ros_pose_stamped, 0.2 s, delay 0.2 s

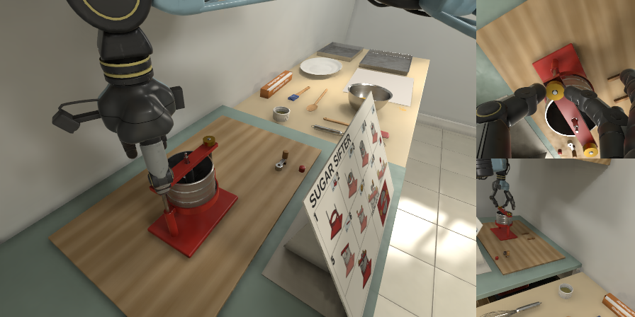R 709 50 211, 1 0 -100, 85 -53 0, 24, tips 0 -25 176, 30 94 176, 0 22 179, -30 94 176. Camera 432 248 510, 38 -67 -64, -87 -50 1
pose: {position: {x: 0.7090, y: 0.0495, z: 0.2110}, orientation: {x: 0.876, y: 0.483, z: 0.004, w: 0.000}}
gripper: {position: 0.0239}
thumb: {thumb_x: 0.0000, thumb_y: -0.0254, thumb_z: 0.1760}
index: {index_x: 0.0303, index_y: 0.0945, index_z: 0.1763}
middle: {middle_x: 0.0000, middle_y: 0.0218, middle_z: 0.1787}
ring: {ring_x: -0.0303, ring_y: 0.0942, ring_z: 0.1759}

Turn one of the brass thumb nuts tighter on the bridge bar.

pose: {position: {x: 0.7091, y: 0.0495, z: 0.2108}, orientation: {x: 0.691, y: 0.723, z: 0.005, w: -0.001}}
gripper: {position: 0.0399}
thumb: {thumb_x: 0.0000, thumb_y: -0.0325, thumb_z: 0.1749}
index: {index_x: 0.0303, index_y: 0.1137, index_z: 0.1652}
middle: {middle_x: 0.0000, middle_y: 0.0311, middle_z: 0.1780}
ring: {ring_x: -0.0303, ring_y: 0.1145, ring_z: 0.1648}
